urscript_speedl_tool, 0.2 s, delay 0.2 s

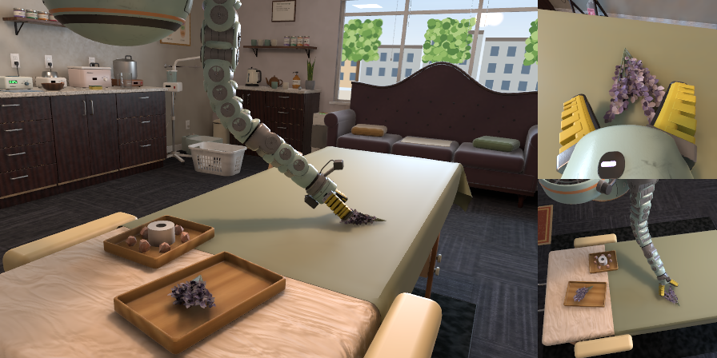R 228 373 1088, 79 61 -5, -7 1 -100, 82. Camera 405, 1 26 97, 100 -4 0

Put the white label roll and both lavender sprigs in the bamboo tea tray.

speedl(in_tool([0.000, 0.000, 0.000, 0.00, 0.00, 0.00]), a=5)
rq_move(37)
